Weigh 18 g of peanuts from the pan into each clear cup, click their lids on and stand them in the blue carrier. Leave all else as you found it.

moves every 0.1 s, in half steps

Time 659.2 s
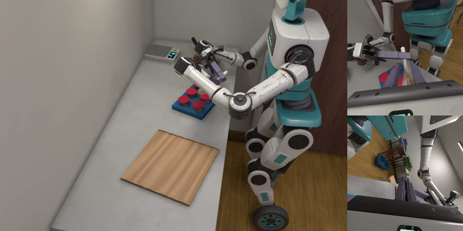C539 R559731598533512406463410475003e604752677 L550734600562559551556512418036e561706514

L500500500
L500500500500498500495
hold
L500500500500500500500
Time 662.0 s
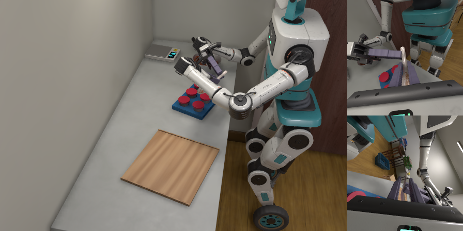C539 R556730606533512406463411475027e602749685 L550734600562559552556512418018e561706514

R481492549e487480548
R487496533e492486529
R495498518
hold
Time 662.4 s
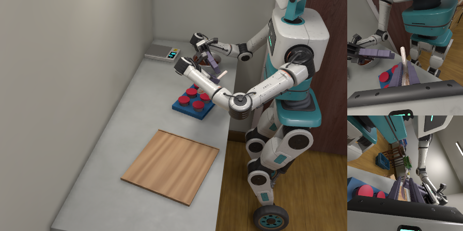C539 R553729615533512406463410476027e600746692 L550734600562559552556512418018e561706514

hold
R500500500
hold
Le500488494
Le495470491
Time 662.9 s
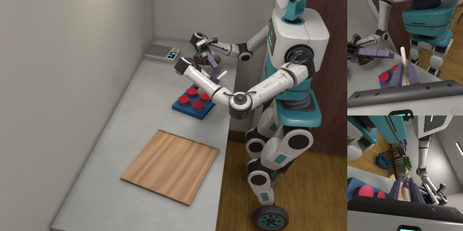C539 R553729615533512406463410476027e600746692 L550734600562559552556512418018e561705513

Le495460489
Le497460488
Le494458493
Le496456493
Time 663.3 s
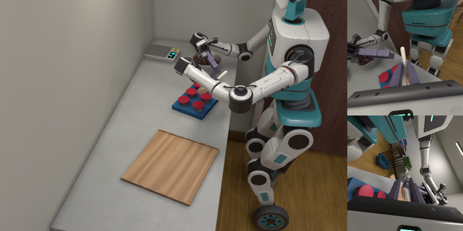C539 R553729615533512406463410476027e600746692 L550734600562559551556512418018e560697511

Le496458495
Le499468496
hold
hold
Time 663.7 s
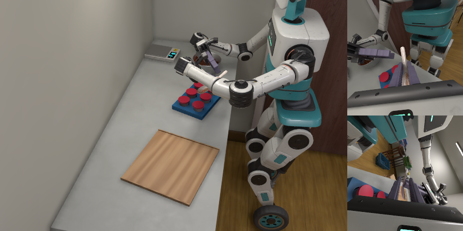C539 R553729615533512406463410476027e600746692 L550734600562559552557512418018e560690511

hold
hold
L496502487498498501500
L494504471497496503500
L488506445493494504500
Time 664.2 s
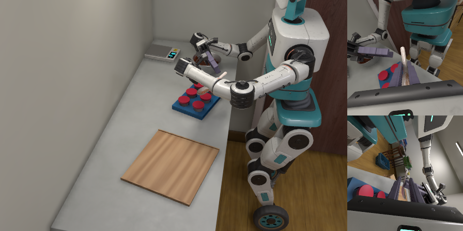C539 R553729615533512406463410476027e600746692 L550734597560560552558512419018e561690508

L481510422491490505500
L477514407489486505500
L475514399487486506500
L474514395485486506500e539480455
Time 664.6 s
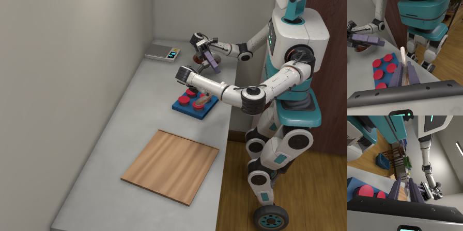C539 R553729615533512406463410476027e600746692 L546737581554566552564508424018e569688498

L475514395485486506500
L475514393486486508500
L473514393486486508500
L474514395485486506500
